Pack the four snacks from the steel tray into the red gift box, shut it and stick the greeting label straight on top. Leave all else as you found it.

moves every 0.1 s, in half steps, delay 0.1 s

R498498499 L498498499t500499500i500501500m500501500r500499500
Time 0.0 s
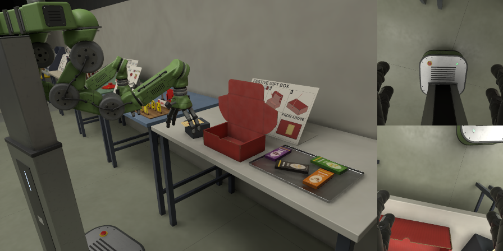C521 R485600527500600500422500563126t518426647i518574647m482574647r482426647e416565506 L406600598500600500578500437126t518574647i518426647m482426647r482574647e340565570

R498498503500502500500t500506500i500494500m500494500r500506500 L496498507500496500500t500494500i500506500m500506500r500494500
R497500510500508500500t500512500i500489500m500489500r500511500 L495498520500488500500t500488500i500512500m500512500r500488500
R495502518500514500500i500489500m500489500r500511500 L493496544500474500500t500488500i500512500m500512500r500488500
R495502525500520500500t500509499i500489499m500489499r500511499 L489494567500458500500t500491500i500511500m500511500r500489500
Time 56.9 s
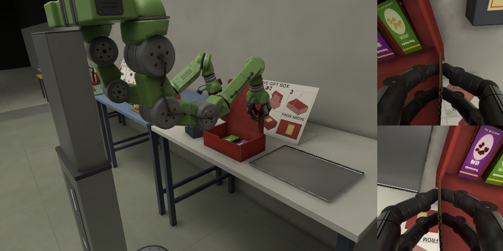C521 R571597534521594527421501561000t518494645i518506645m482507646r482494646e503569472 L533596586532594513466499594000t518506646i518494646m482493646r482506646e451571546

R472508500511532488500 L492508474506468485500
R473510499515530486500 L489510475510472483500
R472516496519524483500 L487516474513476477500
R472520493521518480500 L484520475515480474500t500484491i500523487m500523487r500478487
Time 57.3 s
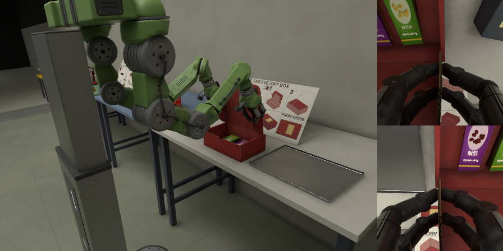C521 R567598534534590528436501577000t518494645i518506645m482507645r482494646e493576468 L532598582536590524446499584000t518506646i518494646m482493646r482506646e445578539

R472522489521512475500 L481522477517488470500t500495498i500508497m500508497r500492497
R473526487523506472500 L480526479520494470500t500501500i500499500m500499500r500501500
R476528486521502471500 L478528483521500471500t500501500m500499500r500501500
R478528485519498471500 L480530486522504473500t500501500i500498500m500498500r500501500
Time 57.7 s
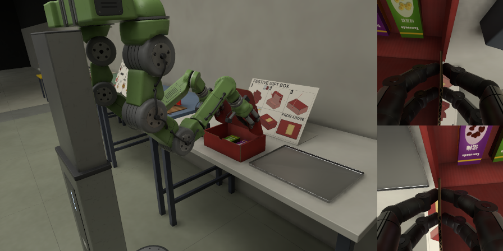C521 R562603532554576537446497584000t518494645i518506645m482507645r482494646e479586457 L528602578551576541435502576000t518508646i518493646m482492646r482507646e430588530

R485522489515496478500 L485524489516504479500t500501499i500498499m500498499r500501499
R490514494510496487500 L490516494510504487500t500504500i500495500m500496500r500504500
R495508497504498493500 L495512497508502491500t500504499r500505499
L498508499509502492500t500504500i500496501r500505500
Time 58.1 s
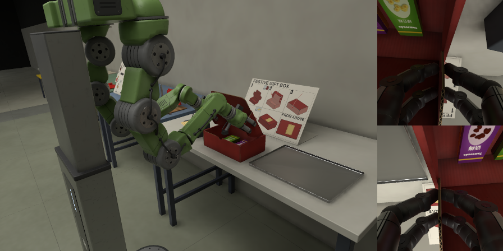C521 R559607529564562545445496583000t518494645i518506645m482507645r482494646e470590446 L525606576562562548437503578005t518511646i518490646m482490646r482510646e416592526

L499510502512502486500t500502500
R497500501 L498512503518502480500m500499500r500501501
L498516503520504477500i500499500m500499500
L500516504522504473500t500499500
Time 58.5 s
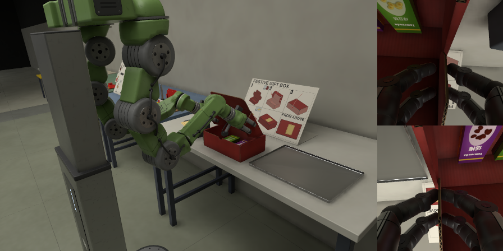C521 R559607529565561545445497583000t518494645i518506645m482507645r482494646e469590446 L525609576568551553438502579012t518515646i518487646m482487646r482514646e410594524

L498516503522504473500
L498516503524504474500
L500516504523502476500
L501514503519504479500t500498500i500502500m500502500r500497500
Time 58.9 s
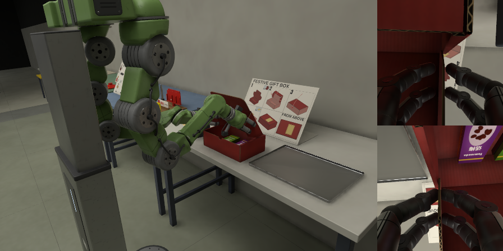C521 R559607529565561545445497583000t518494645i518506645m482507645r482494646e469590446 L526612577577528557441500580012t518514646i518486646m482486646r482514647e403595522

L500510500514504483500t500496500i500504500m500505500r500495500
L498506499509502489500t500496500i500504500r500495500
L498502499t500496500i500505500m500505500r500495500
Lt500501500i500505500m500505500r500499500
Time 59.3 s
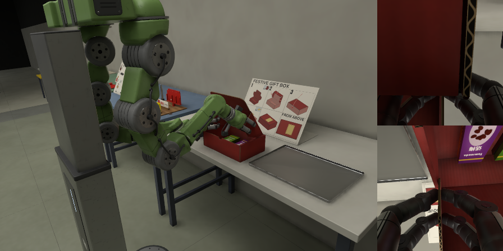C521 R559607529565561545445497583000t518494645i518506645m482507645r482494646e469590446 L526614578581512557442498582006t518511646i518489646m482490647r482511647e402596522

Lt500501500i500505500m500505500
Lt500499500i500502500m500502500r500498499
Lt500490496i500510494m500511494r500485493
Lt500482491i500521487m500522486r500474486
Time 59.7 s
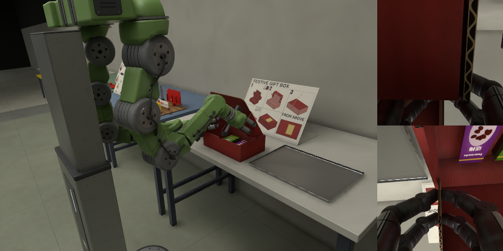C521 R559607529565561545445497583000t518494645i518506645m482507645r482494646e469590446 L526614578581511557442498582001t518511647i518494647m482494647r482510647e402597522

Lt500477488i500528481m500530480r500467480
L498498499t500479489i500527483
Rt500510495i500485492m500484492r500516492 Lm500528482
Rt500499500i500499500m500499500r500501500
Ri500501500m500501500r500499500
Rt500499500i500502500m500502500r500499500
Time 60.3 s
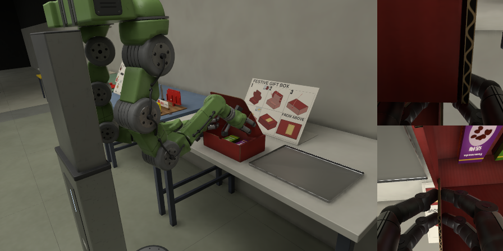C521 R559607529565561545445497583000t518493646i518507646m482507646r482494646e469590446 L526614578581511558442498582000t518508646i518495645m482495645r482508646e402597522

Rt500499499m500502499r500499499
Rt500498500i500503500m500502500r500498500
Rt500497500i500503500m500503500r500497500
Rm500502500r500497500
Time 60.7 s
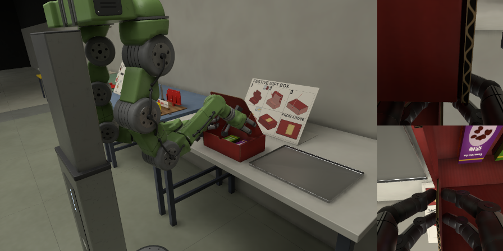C521 R559607530565561545445497583004t518489646i518509646m482510646r482490646e469590446 L526614578581511558442498582000t518508646i518495645m482495645r482508646e402597522

Rr500499499
Rt500500499
Rt500494499i500506500m500506500r500494500
R497498498t500487500i500512501m500512501r500487501
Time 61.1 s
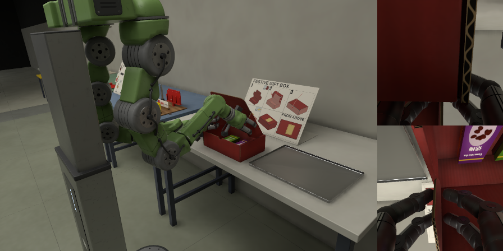C521 R559607530565561545445497583009t518486646i518511646m482512646r482489646e469590446 L526614578581511558442498582000t518508646i518495645m482495645r482508646e402597522

R494496494t500479500i500517501m500517501r500482501
R490494490t500481501i500519501m500519501r500481501
R477490480t500490500i500514500r500487500
R459484467
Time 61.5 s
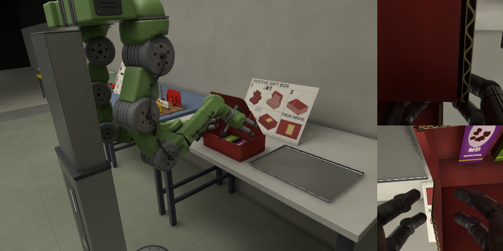C521 R558607529565561546445497583043t518467646i518526647m482527647r482473647e468590445 L526614578581511557442498582000t518508646i518495645m482495645r482508646e402597522

R448474459498496499500
R447468460495492497500
R450460471488484498500r500499500
R456452484479474497500
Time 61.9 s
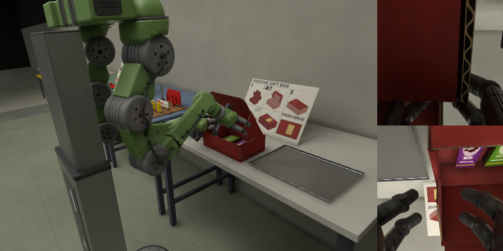C521 R548602521564561546442499582054t518465646i518535647m482534647r482466647e461589436 L526614578581511557442498582000t518508646i518495645m482495645r482508646e402597522

R464444498472464496500
R471436511466454495500
R472434516462450494500
R474432517460450493500
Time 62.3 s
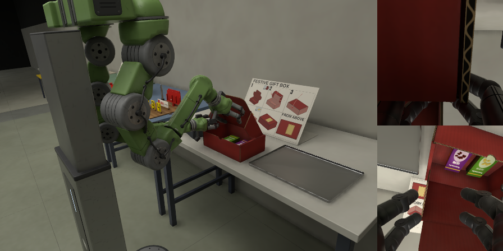C521 R539590520554569549423515563054t518465646i518535647m482535647r482465647e462585438 L526614578581511558442498582000t518508646i518495645m482495645r482508646e402597522

R474432522460448493500
R477436528462450490500
R483440538462450485500
R488446549464452479500
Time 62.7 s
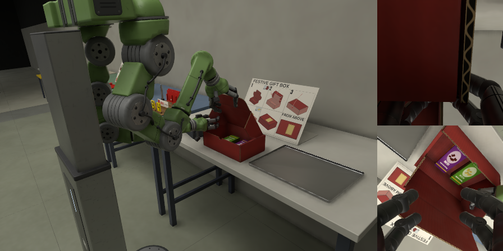C521 R533575526540581544408536517054t518465646i518535647m482535647r482465647e472576450 L526614578581511558442498582000t518508646i518495645m482495645r482508646e402597522

R494450559465454476500
R497454565467454472500e528458569
R500456569469454473500e527466573
R504462569472458480500e520450566 Le500500500
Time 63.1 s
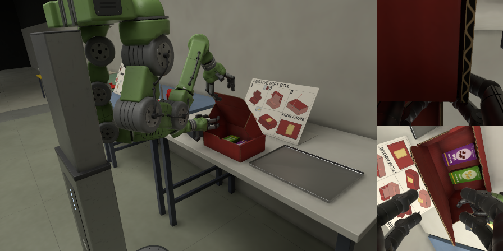C521 R532565539541584536418551473054t518465646i518535647m482535647r482465647e479564464 L526614578581511558442498582000t518508646i518495645m482495645r482507646e402597522

R515474571474468492500
R527488570475480507500
R538498567478490518500
R541510562482496524500
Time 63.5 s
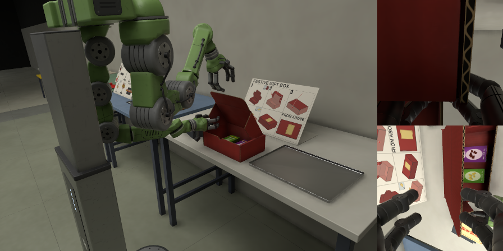C521 R535560553537589527428546449054t518465646i518535647m482535647r482465647e485551480 L526614578581511558442498582000t518508646i518495645m482495645r482507646e402597522

R531520543489500519500
R515528518497500510500 Lt500480488i500526484
R502526501
R499514495
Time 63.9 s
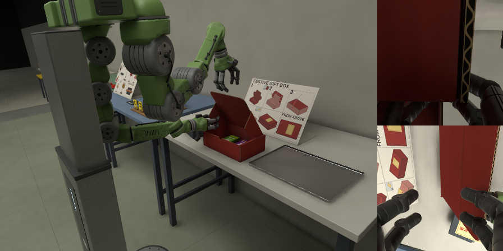C521 R541565563524595518424530443054t518465646i518535647m482535647r482465647e494542492 L526614578581511557442498582000t518508646i518495645m482495645r482507646e401596522

hold
hold
R500500500
R497502498
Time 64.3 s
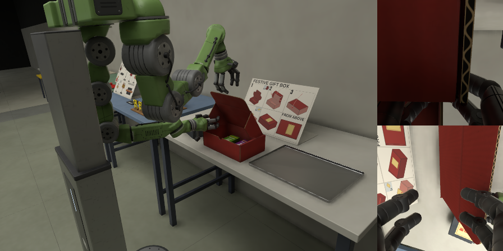C521 R541566562524595519424531443054t518465646i518535647m482535647r482465647e493544491 L526614578581511557442498582000t518508645i518495645m482495646r482507646e402597522

R489506491
R481512485
R477518480501500498500
R475522479
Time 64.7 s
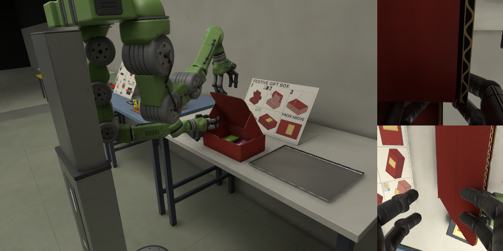C521 R539568561525595519424531443054t518465646i518534647m482535647r482465647e492546489 L526614578581511557442498582000t518508645i518495645m482495646r482507646e402597522

R476526482501500498500i500501500
R479532484502500497500
R481536485m500502500
R485540489501500498500
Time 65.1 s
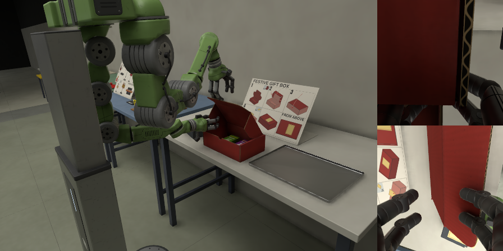C521 R535573557526594520424533444053t518465646i518533646m482534647r482465647e488552484 L526614578581511557442498582000t518508645i518495645m482495645r482507646e401597522

R491542492i500503501
R498544496499500502500i500504501m500504501
R503546499496500502500
R507544504494500506500i500504501
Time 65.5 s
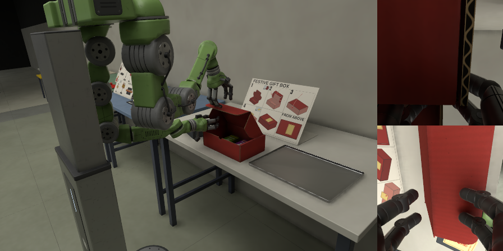C521 R533582556526594520424533444053t518465646i518534646m482534646r482465647e486557481 L526614578581511557442498582000t518508645i518495645m482495645r482507646e402597522

R510542506492500509500i500504501
R514540508489500515500i500504501m500504501
R516538512487500518500
R520534514486500520500m500503500
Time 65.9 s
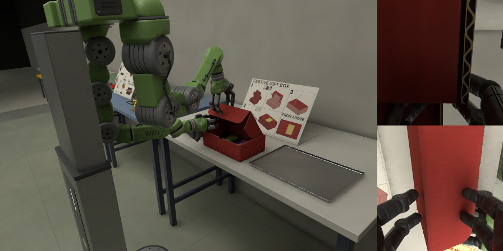C521 R535591558517598513422521442056t518465646i518537647m482536647r482465647e489557485 L526614578581511558442498582000t518508645i518495645m482495646r482507646e402597522

R520530514486500520500i500499500
R517522510488500516500
R510516506491500511500i500497500m500499500
R506508501496500507500i500497499m500498500
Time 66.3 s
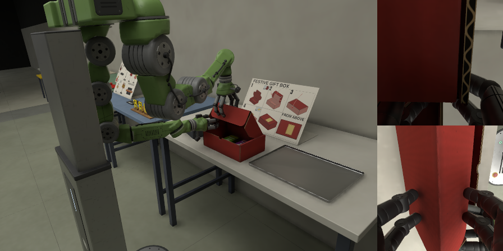C521 R538597561503600502420503440057t518465646i518538647m482538647r482465647e497551494 L526614578581511558442498582000t518508645i518495645m482495646r482507646e402597522

R503504499i500496499m500497500
hold
R501500498501500498500i500496500m500496500
Rt500503500i500494500m500494500r500506499
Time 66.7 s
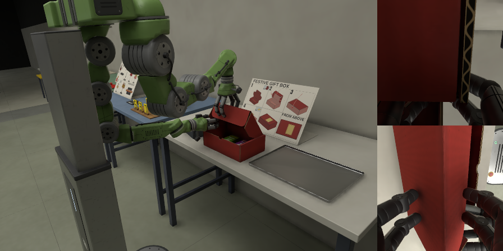C521 R539598561500600501420500440056t518465646i518537646m482537647r482465647e499549496 L526614578581511557442498582000t518508645i518495645m482495646r482507646e402597522

Rt500506499i500491499m500491499r500510498
Lt500489495i500514493m500516492r500483492
Lt501500500i500501500m500501500r500499500
Rt500503500r500507499 Lt500501500i500499500m500499500r500501500
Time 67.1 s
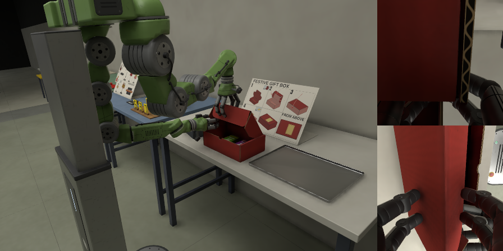C521 R539598561500600501420501440051t518467646i518534646m482534647r482468646e499549496 L526614578581511557442498582000t518508645i518495645m482495646r482507646e402597522

Rt500502500i500495499m500496499r500506499 Lt500501500i500499500m500499500r500501500
Rt500501501i500498500m500498500r500504500 Lt500501499i500498499m500499499r500501499
Rt500500501i500499500m500499500r500502500 Lt500502499i500498499m500498499r500502499
Ri500501500m500501500r500501500 Lt500503499i500497499m500497499r500502499
Rt500499500 Lt500502500i500498500m500498500
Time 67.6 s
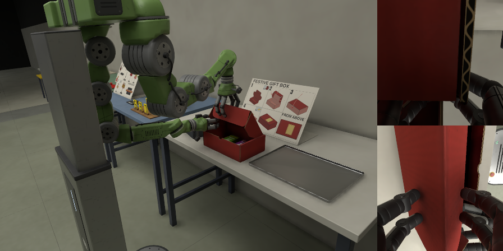C521 R539598561501600501420501440051t518467647i518534646m482534647r482467646e499549496 L526614578581511557442498582003t518511645i518492645m482492646r482510646e402597522

Rr500501500 Lt500502501i500496501m500495501r500504500
Ri500499500r500501500 L498498496i500496502r500503501
Ri500499500m500499500 L487498490t500501501i500496502m500496501r500503501
Rr500501500 L472496480499500502500t500501501i500497501
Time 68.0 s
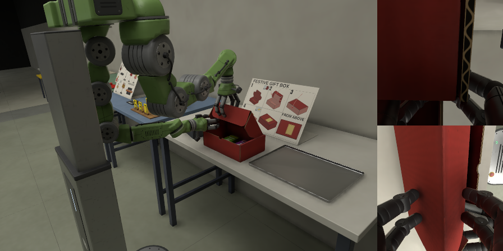C521 R539597561501600501420501440055t518466647i518536646m482536646r482466646e499549496 L526614578581511557442498582009t518514646i518489645m482488646r482513646e401596522

Rt500499500m500499500 L455492470498498503500
Rm500499500 L439490465495496504500t500501500m500499500
Ri500499500m500499500 L430492485494490506500i500499500
Rt500501500 L434490520494480506500
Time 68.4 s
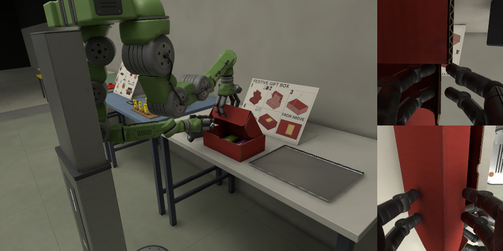C521 R539597561500600501420501440055t518465647i518536646m482536646r482466647e499549496 L517613572580514558441498581013t518515647i518486646m482486646r482515647e391595520

R498504496502500497500t500503500i500496500m500496500r500505500 L441490547494472506500
R495506493504500493500t500504499i500494499m500494499r500507499 L447490564491470508500
R488510489510500487500 L459482571483470513500
R482514483516500479500t500502500i500496500m500496500r500505499 L471476571476474518500
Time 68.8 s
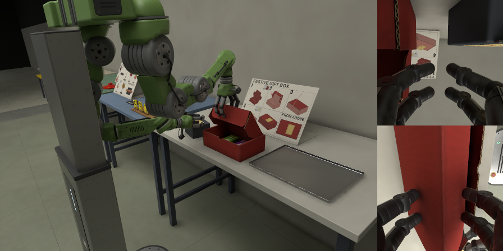C521 R538598561502600502420503440054t518466647i518536646m482536646r482466647e498551494 L504611579570521569430499571014t518515646i518485647m482485647r482515647e386593518

R473520478519500474500t500501500i500499500m500499500r500503499 L481468570469480522500
R472528477521500471500i500500501m500501500 L486466568466482524500
R473534478520500472500t500501500i500501501r500502500 L490464566466484524500
R476538482518500476500t500501500i500501500m500501500 L490466566466486524500
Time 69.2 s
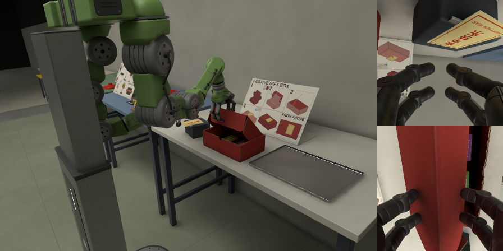C521 R535601558518597514422523442053t518465647i518534646m482534646r482466647e487565482 L498607595553543573419501558014t518515646i518485647m482485646r482515647e398594519

R479538484516500477500r500502500 L492472555470488520500
R483534486514500480500m500499500r500504499 L494480538480490514500
R484528488510500487500t500504499i500495500m500495500r500507499 L497488521489494507500
R485524489t500506499i500491499m500491499r500510498
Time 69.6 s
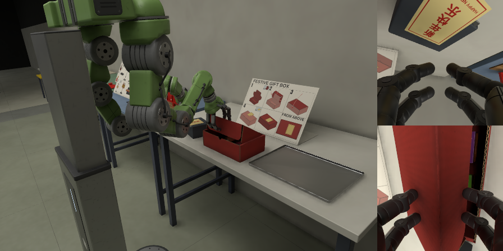C521 R531609555537589527428546447057t518464647i518537646m482537646r482465647e479576469 L495601608537568564413500550014t518515646i518485647m482485646r482515647e415592528

R491518492497500505500t500507499 L498498499499498502500
R494512494487500518500i500493499m500493499
R496506495480500528500i500495499r500509499
R495504497479498529500m500497499
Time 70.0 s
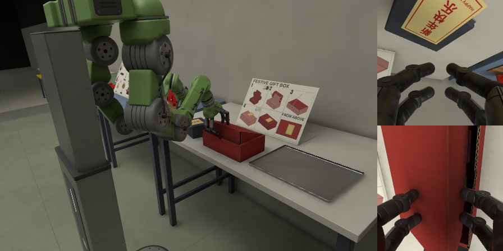C521 R529613553534591525427542446051t518466647i518533646m482533646r482466646e478576469 L495601609535569563413500549014t518515646i518485647m482485646r482515647e417591530

R495506497479500529500t500503500i500499500m500499500r500506500
R496512495478500531500t500501500m500499500r500504500 L499498497
R496518495480498528500t500499500i500499500m500499500r500504500
R497522498483498522500t500501500i500497500m500497500r500506500
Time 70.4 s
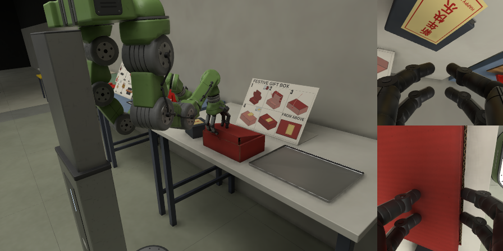C521 R527615552512599510420516442050t518468646i518534646m482534646r482465646e485569479 L495601609535569563413500549014t518515646i518485647m482485646r482515647e417591530

R497520498488500516500i500498500m500498500
R498516496492500509500t500497500i500502500m500502500r500499500
R498510496494500506500r500496500
hold
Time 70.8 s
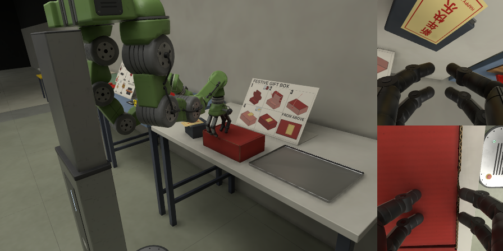C521 R527619552500600501420501440047t518469646i518532646m482532646r482468646e490566484 L495601609535570563413500549014t518515646i518485647m482485646r482515647e417591530

Rr500495501
hold
R500500500t500498500r500496501
Rt500498501
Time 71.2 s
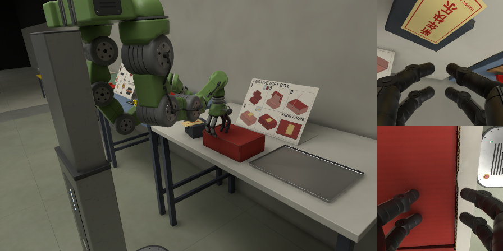C521 R526619552499600499420498440052t518466646i518534646m482535646r482466646e490565485 L495601609535569563413500549014t518515646i518485647m482485646r482515647e417591530

Rt500498501
Rr500495502
Rt500499500
R501502498t500499500
R501506498 L498500499
R503508499t500501500r500495501
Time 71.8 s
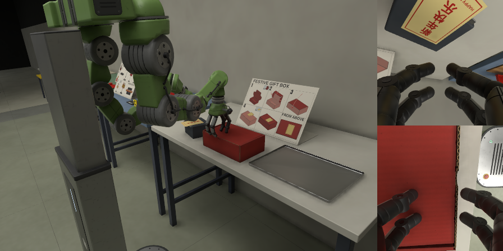C521 R526619552498600499420498440054t518464647i518534646m482535646r482465647e490565485 L495601609535569563413500549014t518515646i518485647m482485646r482515647e417591530

R501508498
L500500500
hold
Rr500493501
hold
Rr500492501
L503500499
Rt500501500
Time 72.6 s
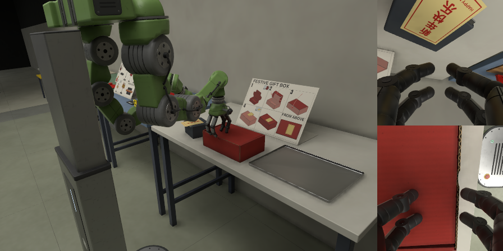C521 R526619552499600500420499440054t518465647i518534646m482535646r482467646e490565485 L495601609535569563413500549014t518515646i518485647m482485646r482515647e417591530

Rr500491501
L501498498
hold
Rr500493501
R501492498t500507500i500494501m500494501r500504501 L496500502
R501468498t500512500i500489501m500489501r500511501 L490500506500498500500
R504450500502504492500t500512500i500488500m500488500r500512500 L479498513500494500500
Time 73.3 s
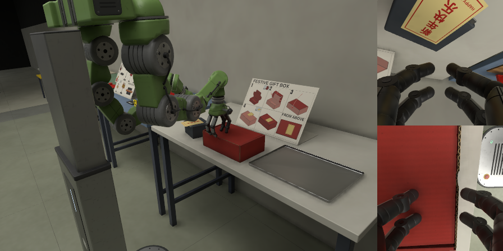C521 R526619552498600499420498440052t518466647i518534646m482534646r482464647e490565485 L495601610535569563413500549014t518515646i518485647m482485646r482515647e417591530

R505446503506512481500t500512500i500488500m500488500r500513500 L464498523501490498500
R507460504509518468500t500506499i500491498m500491498r500509498 L454498529501486498500
R512478507513522457500t500514495i500479492m500479493r500521492 L452498532500486500500
R516492509514526451500t500501500i500498500m500498500r500503500 L452498532500486500500
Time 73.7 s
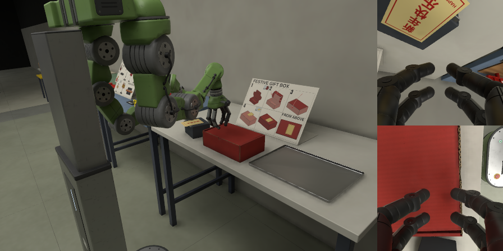C521 R528609553509600502417508445026t518480647i518521647m482522647r482477647e487564483 L490601614532569565410501544014t518515646i518485647m482485646r482515647e416592529

R517496510514528451500t500506499i500492498m500493498r500508498 L453500533500484500500
R516498512516526452500t500495503i500508504m500508504r500493504 L452500535500484500500
R516498512516526452500m500505502 L452498535500486500500
R516498509514528451500t500496501 L454498532502486501500
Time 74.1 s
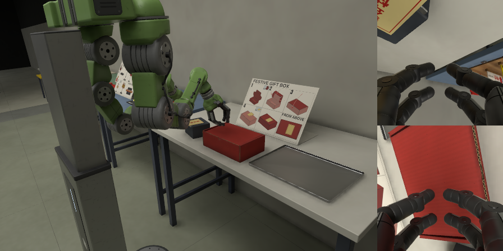C521 R533607555548587508418548468010t518486645i518512644m482512644r482488645e480572480 L478601623524569568405501532014t518515646i518485647m482485646r482515647e415592530

R515496511515528449500 L455498530501486503500
R516498512514526451500 L464498523499488502500
R517498510515524453500 L478498515500492500500
R514498508512520463500 L489498507
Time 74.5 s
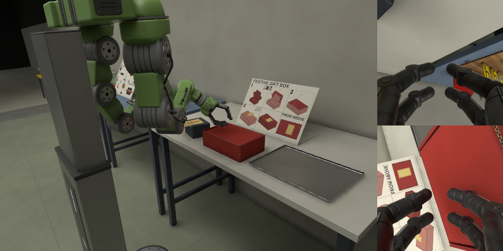C521 R538606558578563503437577490019t518482646i518517647m482518646r482483647e475576481 L468601630517570570403501523014t518515646i518485647m482485646r482515647e415591531

R509498505508514474500
R504498500506506485500 L499498497
hold
hold
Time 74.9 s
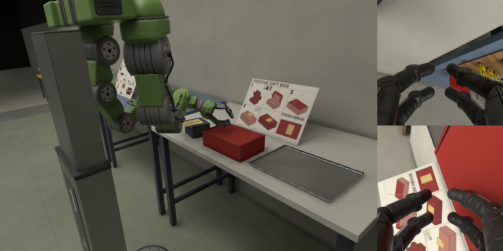C521 R541605560589546497454589502020t518482646i518518647m482518647r482482647e474577485 L467601631516570570402501522014t518515646i518485647m482485646r482515647e415591532

hold
hold
hold
R501500498
R502502497
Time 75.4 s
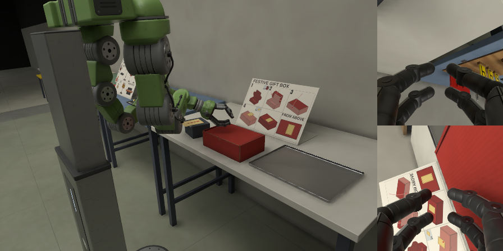C521 R540605560589545498455589502020t518482646i518518647m482518647r482482647e474577485 L467601631516570570402501522014t518515646i518485647m482485646r482515647e415591532

R503500495
hold
hold
hold
